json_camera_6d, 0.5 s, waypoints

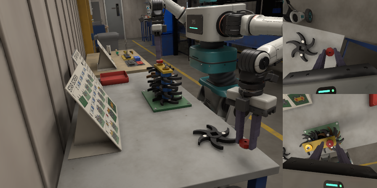R 98 -212 1218, 8 93 35, 19 -36 91, 52. L 327 151 696, 9 93 35, 53 26 -81, 34. Base. Camera 1272, -8 -93 -35
{"right": {"position": [0.098, -0.212, 1.218], "rotation": [-0.978, 0.004, 0.209, 0.194, -0.355, 0.914], "gripper": 0.052}, "left": {"position": [0.327, 0.151, 0.696], "rotation": [0.844, -0.255, 0.472, 0.530, 0.256, -0.809], "gripper": 0.034}, "base": [0.000, 0.000, 0.000]}

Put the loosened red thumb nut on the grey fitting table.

{"right": {"position": [0.098, -0.212, 1.219], "rotation": [-0.978, 0.010, 0.210, 0.193, -0.357, 0.914], "gripper": 0.052}, "left": {"position": [0.331, 0.195, 0.712], "rotation": [0.846, -0.248, 0.473, 0.528, 0.256, -0.810], "gripper": 0.024}, "base": [0.000, 0.000, 0.000]}
